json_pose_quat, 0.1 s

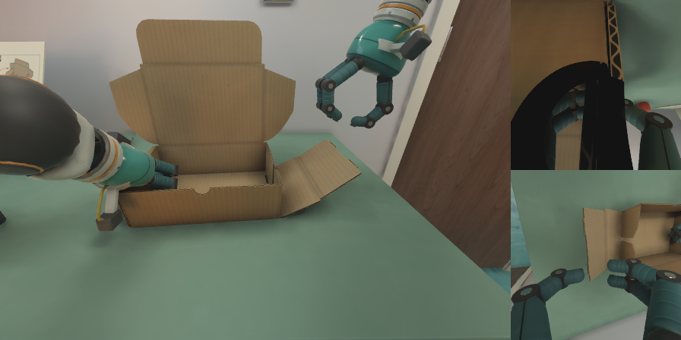R 524 -203 129, 0 32 -95, 2 95 32, 28, tips 0 -23 129, 12 22 130, -12 22 130. L 542 141 24, 75 -4 -66, 8 100 2, 4, tips 0 15 129, 12 -7 130, -12 -7 130. Base. Head -7 28. Camera 193 -11 222, 88 -10 -47, -12 -99 0
{"right": {"position": [0.524, -0.203, 0.129], "rotation": [0.002, -0.010, -0.987, -0.162], "gripper": 0.028, "thumb": [0.000, -0.023, 0.129], "index": [0.012, 0.022, 0.130], "middle": [-0.012, 0.022, 0.130]}, "left": {"position": [0.542, 0.141, 0.024], "rotation": [0.411, 0.040, 0.911, -0.006], "gripper": 0.004, "thumb": [0.000, 0.015, 0.129], "index": [0.012, -0.007, 0.130], "middle": [-0.012, -0.007, 0.130]}, "base": [0.000, 0.000, 0.000], "head": [-0.118, 0.488]}

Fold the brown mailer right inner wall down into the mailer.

{"right": {"position": [0.527, -0.241, 0.118], "rotation": [0.003, -0.011, -0.991, -0.130], "gripper": 0.030, "thumb": [0.000, -0.024, 0.130]}, "left": {"position": [0.541, 0.143, 0.015], "rotation": [0.432, 0.040, 0.901, -0.003], "gripper": 0.000, "thumb": [0.000, 0.006, 0.125], "index": [0.012, -0.001, 0.127], "middle": [-0.012, -0.001, 0.127]}}
